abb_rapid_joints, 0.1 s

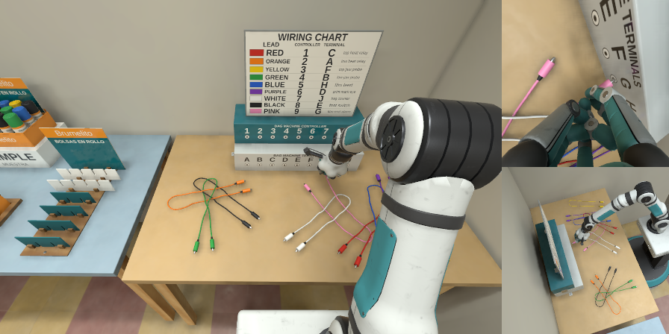R joints 11 24 109 3 26 65, 642 -105 898, 35 -4 -93, 18 -98 11, 15, tips 0 24 107, 13 -5 148, 11 10 148, 4 -7 127, 22 9 82. Torso joints 608. Base. Head 0 45. Camera 24 186 1557, 71 0 -71, 0 -100 0
MoveAbsJ [10.9,24.1,109.1,3.4,26.0,64.6], vmax, fine, tool0;
g_MoveTo 15.1;
Set_thumb [0.0,23.6,106.8];
Set_index [13.3,-5.3,147.9];
Set_middle [10.9,9.6,148.2];
Set_ring [4.2,-7.4,127.4];
Set_little [22.1,9.3,81.6];
Set_torso [608.4];
Set_base [0.0,0.0,0.0];
Set_head [0.1,45.0];

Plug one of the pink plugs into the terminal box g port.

g_MoveTo 26.9;
Set_thumb [0.0,27.6,97.8];
Set_index [14.3,2.7,146.9];
Set_middle [15.9,8.6,148.2];
Set_ring [10.7,-14.3,116.0];
Set_little [20.0,6.9,93.4];
Set_base [0.2,0.1,0.0];
